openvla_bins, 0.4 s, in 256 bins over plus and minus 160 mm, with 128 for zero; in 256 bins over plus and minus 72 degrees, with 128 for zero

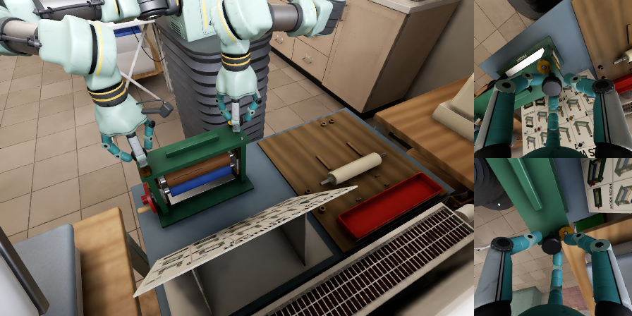R -222 -11 545, 2 66 75, -43 69 -59, 37, tips 0 -29 146, 21 17 145, -15 19 144. L 1 -98 617, 2 66 75, 90 -34 27, 40, tips 0 28 146, 23 -13 145, -25 -14 146. Base. Camera 1369, -2 -66 -75

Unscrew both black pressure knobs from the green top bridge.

127 128 128 130 186 194 64 128 128 128 128 128 128 128 127 127 127 128 127 129 186 194 80 128 129 128 128 128 128 127 127 128 128 128 128
